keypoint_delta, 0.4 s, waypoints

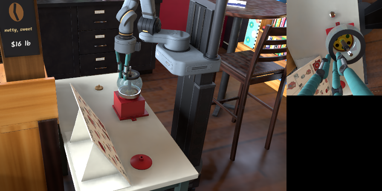R -56 689 1362, -1 100 -2, 62 2 78, 19. Camera 920, 3 50 86, 100 -6 0

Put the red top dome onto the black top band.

R500501499494500496506500508
